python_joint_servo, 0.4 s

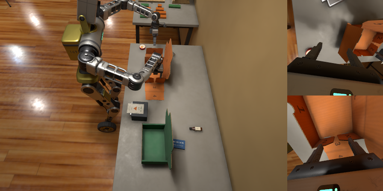R joints 78 24 -95 86 80 -79 -24, 465 -75 87, 1 1 -100, 100 -3 1, 81. L joints 77 57 -85 87 99 -75 25, 478 273 135, 0 -31 -95, -3 -95 31, 80. Torso joints 436. Base. Camera 348 -908 1117, 2 54 -84, 100 -2 1
right.servo_j([1.366, 0.411, -1.665, 1.507, 1.391, -1.375, -0.423])
right.gripper.move(0.081)
left.servo_j([1.336, 1.001, -1.489, 1.521, 1.734, -1.304, 0.437])
left.gripper.move(0.080)
torso.move(0.436)
base.move(0.000, 0.000, 0.000)

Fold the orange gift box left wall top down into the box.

right.servo_j([1.347, 0.407, -1.679, 1.493, 1.382, -1.362, -0.426])
right.gripper.move(0.082)
left.servo_j([1.111, 0.969, -1.400, 1.293, 2.002, -1.179, 0.088])
left.gripper.move(0.052)
